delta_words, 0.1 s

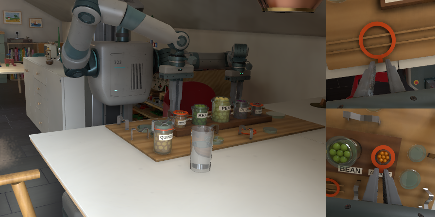R 57 324 1333, 0 100 0, -86 0 -51, 11. L 375 384 1717, 0 100 0, -86 0 -52, 25. Base. Camera 1171, 1 24 97, 100 -3 0

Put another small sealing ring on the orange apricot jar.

R down 8 away 1 close 10 L down 10 near 1 tipaway 0 B500500500
